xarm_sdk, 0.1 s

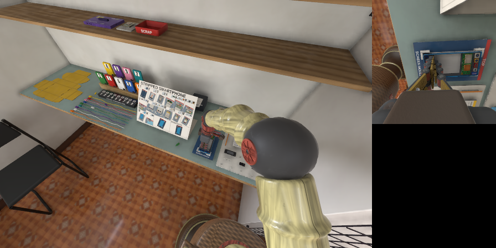R 459 350 836, 0 1 -100, 99 15 0, 0. Camera 39 234 1614, 52 31 -79, 52 -86 0
arm.set_servo_cartesian([458.9, 350.5, 836.2, 179.8, -0.4, 98.5])
arm.set_gripper_position(0)

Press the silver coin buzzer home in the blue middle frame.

arm.set_servo_cartesian([457.4, 348.6, 821.3, 179.9, -0.3, 98.5])
